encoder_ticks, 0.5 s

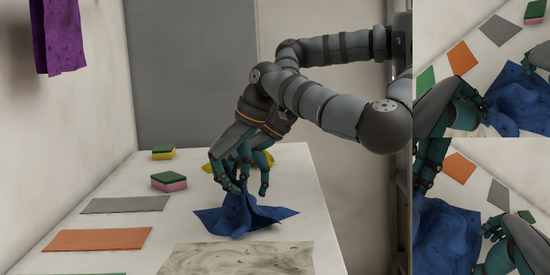R joints 88 14 -109 105 44 -78 110, 451 26 42, 2 5 -100, 99 -10 2, 54, tips 15 14 124, 21 82 125, 4 84 125, -13 83 122, -28 85 109. L joints 55 51 -52 112 58 -83 47, 457 163 98, -18 -9 -98, -98 9 17, 0, tips 15 -41 124, 21 -53 126, 4 -51 125, -13 -47 121, -28 -49 109. Torso joints 774. Camera 380 1201 401, 13 -97 -19, -99 -11 -8
3051,2204,803,3237,2546,1162,3300,54,15,14,124,21,82,125,4,84,125,-13,83,122,-28,85,109,2679,2626,1455,3318,2702,1100,2587,0,15,-41,124,21,-53,126,4,-51,125,-13,-47,121,-28,-49,109,774

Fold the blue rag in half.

3033,2198,795,3223,2528,1170,3305,56,15,11,124,21,83,125,4,82,125,-13,83,122,-27,85,109,2679,2626,1455,3318,2702,1100,2588,0,17,-59,117,20,-40,121,4,-46,122,-13,-47,121,-28,-50,109,774
